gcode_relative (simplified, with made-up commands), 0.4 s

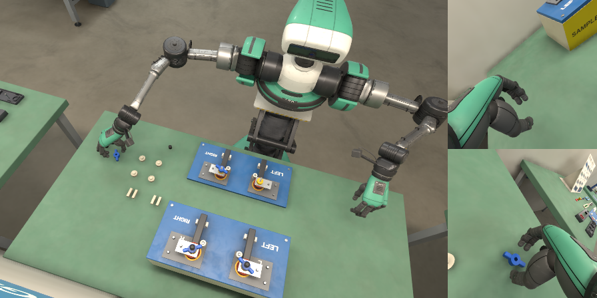R 519 -640 32, 0 0 -100, 55 -83 0, 47, tips 15 16 124, 24 78 125, 6 78 125, -10 40 66, -21 39 60. L 500 302 152, 1 -1 -100, -100 0 -1, 32, tips 15 -23 124, 24 -70 126, 6 -70 126, -10 -40 66, -21 -39 60. Base. Camera 947 -126 990, -52 -8 -85, -27 96 8

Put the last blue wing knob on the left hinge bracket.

T1 G91 G1 X0.0 Y0.6 Z-13.0 A0.0 B0.0 C0.0 S35.5
T1 M100 (thumb) 0.1 3.3 0.0
T1 M100 (index) 0.0 -5.4 0.0
T1 M100 (middle) 0.4 -6.5 0.0
T2 G91 G1 X0.0 Y0.0 Z0.0 A0.0 B0.0 C0.0 S31.9
